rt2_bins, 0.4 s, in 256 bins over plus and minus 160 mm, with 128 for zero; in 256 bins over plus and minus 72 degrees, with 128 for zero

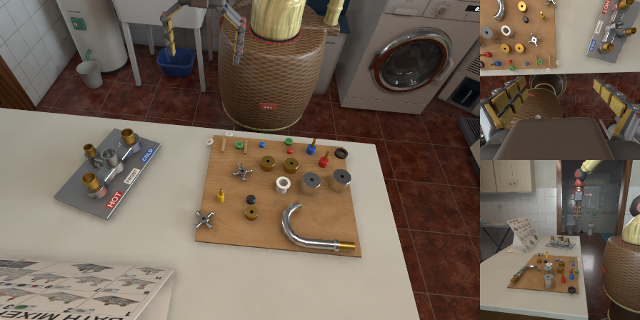R 371 -184 290, 6 -2 -100, -2 -100 1, 132. Camera 952 -96 686, -60 1 -80, -5 100 5

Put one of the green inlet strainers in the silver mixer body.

0 152 216 104 127 124 126 0
